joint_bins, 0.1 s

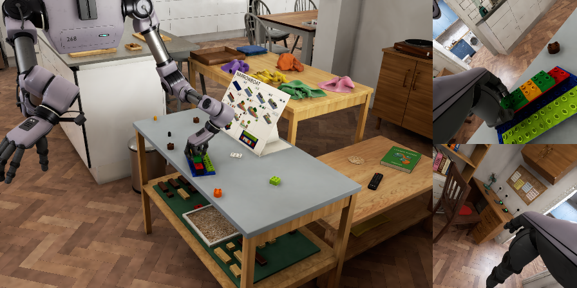R joints 42 5 84 139 93 -141, 662 -347 340, 5 -29 -96, 52 -81 27, 96, tips 15 -12 123, 26 105 124, 5 106 125, -16 106 122, -40 102 103. L joints 6 19 87 55 -105 -104, 365 305 55, 0 -1 -100, 33 94 -1, 25, tips 15 -27 124, 22 -67 125, 5 -67 125, -12 -43 56, -28 -40 51. Torso joints 615. Base. Camera 1638 -392 869, -75 47 -46, 52 85 1

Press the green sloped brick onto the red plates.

128 128 128 128 128 128 255 128 128 128 128 128 128 128 128 128 128 128 128 128 128 128 128 128 126 127 129 126 29 128 128 128 128 128 128 128 128 128 128 128 128 128 128 128 128 128 128 128
